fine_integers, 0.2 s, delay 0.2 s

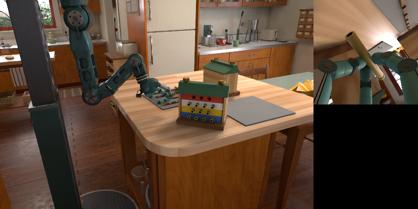R 435 -123 998, 79 -8 -60, 59 35 73, 8, tips 0 -9 150, 17 10 153, -8 4 150. Base. Camera 2 -1070 1377, 34 87 -37, 93 -38 -3
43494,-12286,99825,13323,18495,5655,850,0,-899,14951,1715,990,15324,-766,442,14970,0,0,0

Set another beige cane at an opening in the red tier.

37825,-22134,101780,9085,22683,2194,0,0,-250,14617,-175,-83,14267,306,-184,14291,-7,0,0
